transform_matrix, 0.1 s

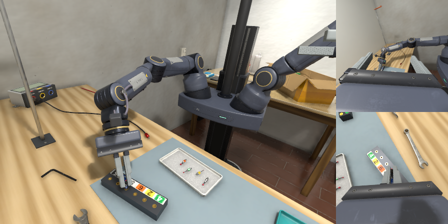R 777 -16 46, 34 55 -76, 84 -54 0, 6. L 456 280 389, 27 -96 -7, -92 -23 -32, 110. Camera 994 224 405, -77 -46 -45, -54 84 7
right matrix: 0.414 0.843 0.345 0.777 0.642 -0.539 0.546 -0.016 0.645 -0.005 -0.764 0.046; gripper: 0.006
left matrix: -0.290 -0.919 0.268 0.456 -0.149 -0.234 -0.961 0.280 0.945 -0.319 -0.069 0.389; gripper: 0.110

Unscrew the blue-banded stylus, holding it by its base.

right matrix: 0.410 0.844 0.346 0.777 0.645 -0.536 0.544 -0.016 0.645 0.000 -0.765 0.045
left matrix: -0.291 -0.918 0.268 0.456 -0.150 -0.233 -0.961 0.279 0.945 -0.320 -0.070 0.389
